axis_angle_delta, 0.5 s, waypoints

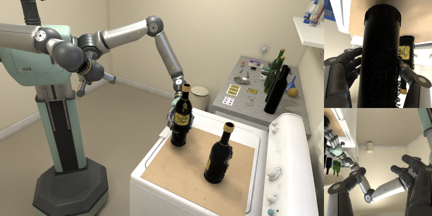R 435 277 368, -64 42 -64, -55 -84 0, 54, tips 0 -36 145, 23 58 147, 0 36 147, -23 58 147. L 493 611 131, 84 -28 -47, 32 95 0, 67, tips 0 45 145, 23 -39 147, 0 -39 147, -23 -36 147. Camera 1198 233 731, -78 31 -54, 31 95 8

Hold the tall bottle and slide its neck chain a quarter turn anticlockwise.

right position: 0.0 0.0 0.0; gripper: 5.4; thumb: 0.0 0.0 0.0; index: 0.0 0.0 0.0; middle: 0.0 0.0 0.0; ring: 0.0 0.0 0.0
left position: 0.5 1.1 -2.0; rotation: 0.04 0.11 0.99 2.3; gripper: 5.2; thumb: 0.0 -1.7 -0.2; index: 0.0 1.1 -0.2; middle: 0.0 1.2 -0.2; ring: 0.0 0.7 -0.1
